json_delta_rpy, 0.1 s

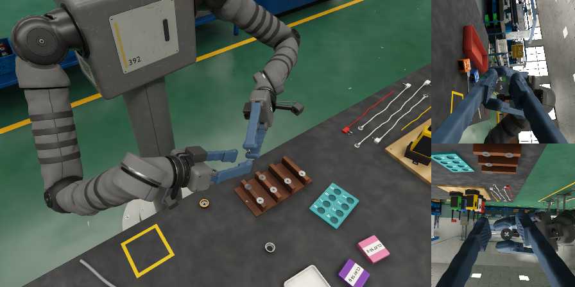R 484 -3 1033, 9 90 -43, -98 0 -20, 36. L 482 40 1045, 60 -80 -3, -20 -18 96, 18. Camera 798 -317 1600, -52 41 -75, 61 79 0

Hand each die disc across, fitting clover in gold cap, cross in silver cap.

{"right": {"position": {"x": -0.8, "y": 5.9, "z": 1.2}, "rotation": {"roll": 0.3, "pitch": 0.2, "yaw": -1.7}}, "left": {"grip": 0.11}}
